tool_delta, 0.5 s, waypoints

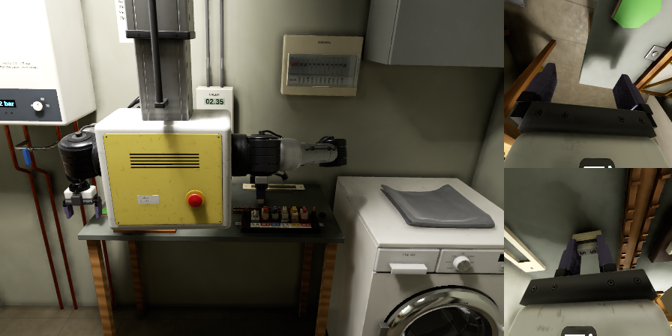R 53 656 1335, 0 100 0, 1 0 -100, 29. L -612 643 1120, 0 100 0, 100 0 6, 94. Base. Camera 698, 1 37 93, 100 -2 0

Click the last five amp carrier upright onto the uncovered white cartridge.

R489566444500500500491 L500500500 B500500500
